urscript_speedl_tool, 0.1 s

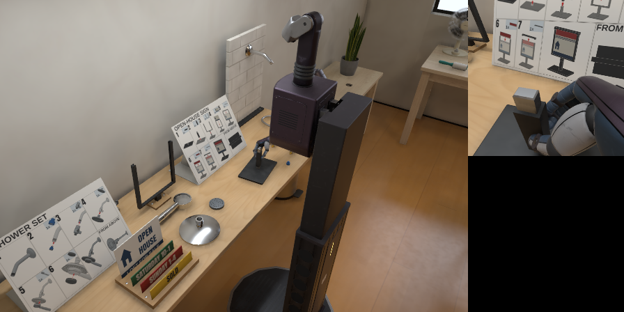R 154 1082 1530, -24 72 -65, -88 11 45, 14, tips 13 25 104, 18 52 106, 3 53 105, -10 46 102, -23 48 92. Base. Camera 1161, 2 58 82, 100 -3 0

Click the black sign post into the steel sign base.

speedl(in_tool([-0.020, 0.004, 0.016, 0.00, 0.00, 0.00]), a=5)
rq_move(255)
set_thumb([0.000, 0.000, 0.000])
set_index([0.000, 0.000, 0.000])
set_middle([0.000, 0.000, 0.000])
set_ring([0.000, 0.000, 0.000])
set_little([0.000, 0.000, 0.000])
set_base([0.000, 0.000, 0.00])
